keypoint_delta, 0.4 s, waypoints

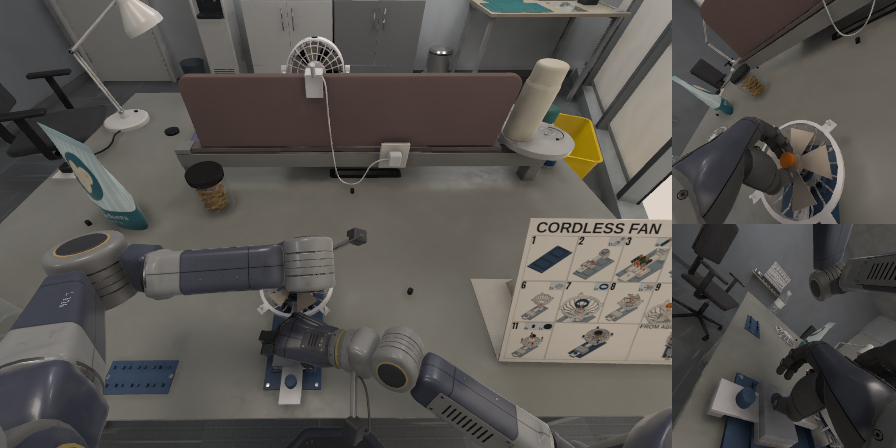R -104 571 188, -45 87 21, -85 -49 18, 28, tips 15 26 124, 24 69 125, 6 69 125, -10 40 66, -21 39 60. L -84 527 322, 0 100 0, 54 0 -84, 17, tips 15 -31 124, 24 -62 125, 6 -63 125, -10 -41 63, -21 -39 57. Base. Head 0 48. Camera 623, 0 74 67, 100 0 0

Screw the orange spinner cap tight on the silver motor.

R499505500512507498492496502t502488502r500500500l501500500 L500500501486499510513499490t501485495i498509497m500509497r500500496l501500498 B500500500 E499500
